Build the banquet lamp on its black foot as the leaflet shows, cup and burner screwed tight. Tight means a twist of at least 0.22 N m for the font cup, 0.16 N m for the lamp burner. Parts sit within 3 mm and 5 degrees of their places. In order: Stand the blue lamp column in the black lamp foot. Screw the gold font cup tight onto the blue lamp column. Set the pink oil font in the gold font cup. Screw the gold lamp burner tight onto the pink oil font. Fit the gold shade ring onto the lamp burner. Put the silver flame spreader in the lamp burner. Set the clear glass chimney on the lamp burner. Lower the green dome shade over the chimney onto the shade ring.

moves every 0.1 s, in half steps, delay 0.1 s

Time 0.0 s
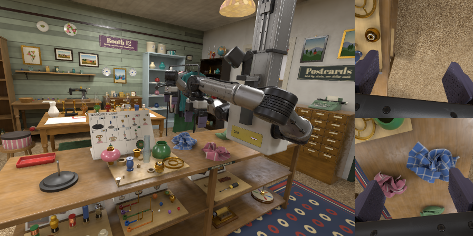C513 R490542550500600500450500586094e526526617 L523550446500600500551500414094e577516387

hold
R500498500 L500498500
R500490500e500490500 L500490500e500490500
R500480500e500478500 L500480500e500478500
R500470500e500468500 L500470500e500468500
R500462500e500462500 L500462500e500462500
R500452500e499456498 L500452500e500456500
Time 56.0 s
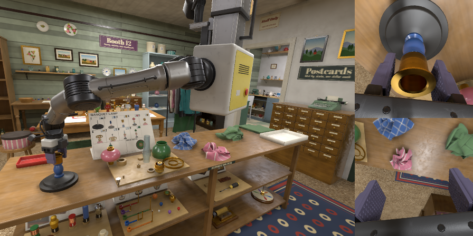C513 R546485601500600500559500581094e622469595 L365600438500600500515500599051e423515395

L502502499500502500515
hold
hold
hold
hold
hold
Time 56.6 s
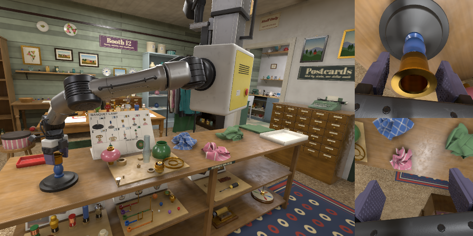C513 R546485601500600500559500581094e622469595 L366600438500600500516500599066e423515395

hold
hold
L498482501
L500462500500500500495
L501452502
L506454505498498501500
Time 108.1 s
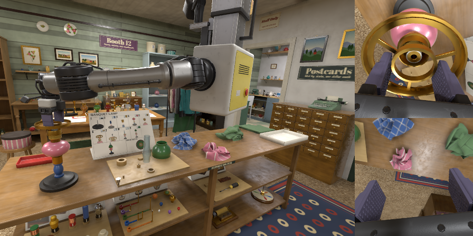C513 R546485601500600500559500581094e622469595 L366556438500600500499500600060e426506383

L500526500
L502526499
L501520502
L500520500
L500520500
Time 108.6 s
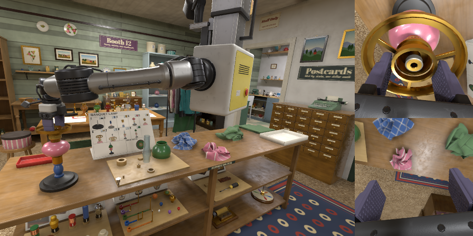C513 R546485601500600500559500581094e622469595 L366562438500600500499500600060e426508383

L500520500
L500520500
L500512500
hold
hold
L500504500499500498510
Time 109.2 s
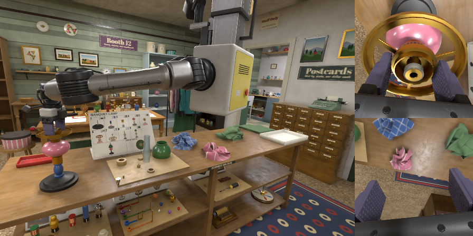C513 R546485601500600500559500581094e622469595 L366566439500600500499500600060e426509384

hold
hold
hold
hold
hold
hold
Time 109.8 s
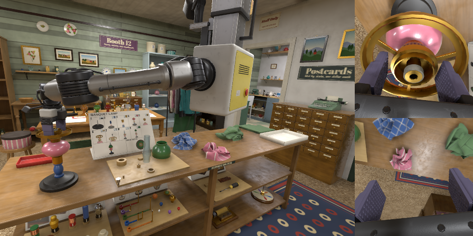C513 R546485601500600500559500581094e622469595 L366566439500600500499500600070e426510384

hold
L500482500
L502464499500500500474
L508448498
L522446497
L549460497
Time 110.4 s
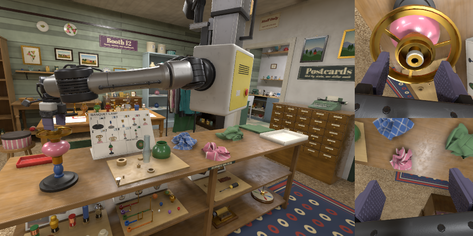C513 R546485601500600500559500581094e622469595 L368558438500600500499500600063e426507382

L576484496
L593514495
L596536494
L593554495
L588564494
